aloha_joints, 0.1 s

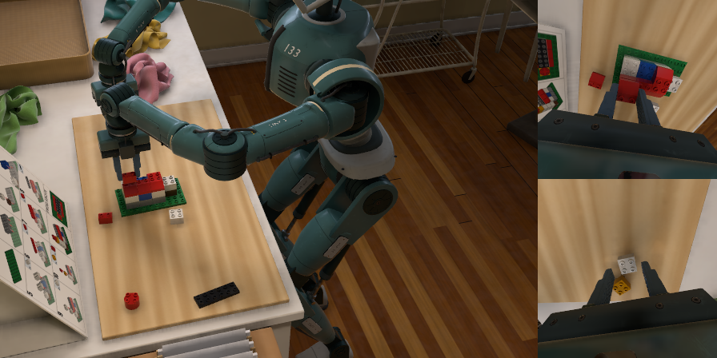R joints 95 36 -106 87 -85 77 -52, 516 -188 867, 0 0 -100, 98 19 0, 47. L joints 90 23 -90 80 -90 90 150, 523 94 914, 0 1 -100, -100 -6 0, 31. Torso joints 348. Base. Camera 584 1429 2035, -22 -72 -66, -96 27 3
[1.572, 0.407, -1.576, 1.400, -1.570, 1.571, 2.622, 0.28, 1.662, 0.631, -1.858, 1.513, -1.479, 1.347, -0.904, 0.42, 0.348, 0.000, 0.000, 0.000]

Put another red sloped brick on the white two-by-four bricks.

[1.570, 0.331, -1.575, 1.344, -1.573, 1.570, 2.625, 0.16, 1.661, 0.636, -1.860, 1.512, -1.483, 1.346, -0.911, 0.42, 0.348, 0.000, 0.000, 0.000]
